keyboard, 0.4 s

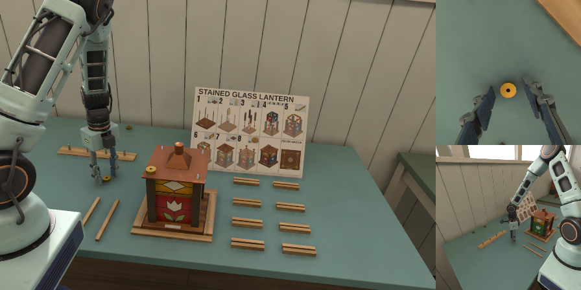R -323 631 814, 0 100 1, 60 0 80, 49. Base. Camera 657, 4 51 86, 100 -8 0

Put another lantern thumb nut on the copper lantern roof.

> x49
